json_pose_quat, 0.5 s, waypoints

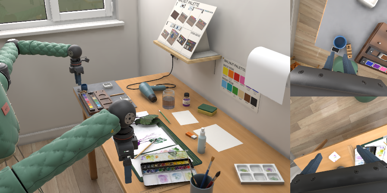R 608 -607 191, 0 0 -100, 0 100 0, 110. L 498 486 74, 0 0 -100, 34 -94 0, 27. Base. Camera 483 -1450 857, 21 88 -43, 97 -24 -2
{"right": {"position": [0.608, -0.607, 0.191], "rotation": [0.001, 0.000, -1.000, 0.000], "gripper": 0.110}, "left": {"position": [0.498, 0.486, 0.074], "rotation": [0.001, 0.985, 0.173, -0.001], "gripper": 0.027}, "base": [0.000, 0.000, 0.000]}

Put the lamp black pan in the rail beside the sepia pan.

{"right": {"rotation": [0.001, 0.000, -1.000, 0.001]}, "left": {"position": [0.494, 0.497, 0.051], "rotation": [-0.003, 0.996, 0.091, -0.001]}}
